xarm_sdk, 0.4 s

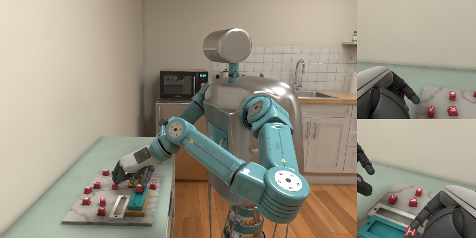R 457 127 68, 15 53 -84, 96 -28 0, 4, tips 15 34 124, 15 62 125, 7 45 62. L 502 213 131, 18 -54 -82, -94 -33 1, 29, tips 15 -16 124, 15 -77 125, 7 -43 74. Base. Camera 548 998 490, -24 -94 -23, -97 24 1
right.set_servo_cartesian([456.9, 127.4, 68.4, -180.0, -33.3, 73.6])
right.set_gripper_position(38)
right.move_thumb(15.4, 34.0, 123.6)
right.move_index(15.4, 62.1, 124.8)
right.move_middle(6.5, 44.7, 62.3)
left.set_servo_cartesian([501.8, 213.4, 130.6, 179.6, -35.0, -70.6])
left.set_gripper_position(255)
left.move_thumb(15.3, -16.4, 124.1)
left.move_index(15.2, -77.2, 125.5)
left.move_middle(6.6, -43.3, 74.0)
base.move(0.0, 0.0, 0.0)

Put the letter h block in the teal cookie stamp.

right.set_servo_cartesian([455.8, 125.3, 66.5, -180.1, -33.2, 73.9])
right.set_gripper_position(0)
right.move_thumb(16.2, 44.0, 120.4)
right.move_index(17.5, 51.7, 122.1)
right.move_middle(6.5, 44.8, 62.3)
left.set_servo_cartesian([501.9, 213.5, 130.0, 179.6, -35.0, -70.6])
left.set_gripper_position(252)
left.move_thumb(15.4, -16.2, 124.1)
left.move_index(15.2, -77.2, 125.4)
left.move_middle(6.6, -43.3, 74.1)
base.move(-0.2, 0.1, 0.0)
